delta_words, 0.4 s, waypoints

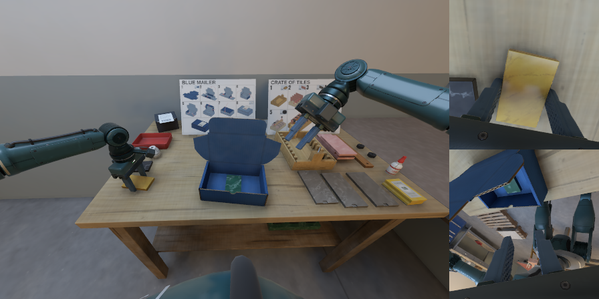R 200 237 353, -59 74 -32, 80 50 -31, 30. L -330 442 382, 0 100 0, -14 0 -99, 58. Base. Head 6 37. Camera 454, 0 60 80, 100 0 0

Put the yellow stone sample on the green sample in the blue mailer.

L up 10 close 12 B500500500
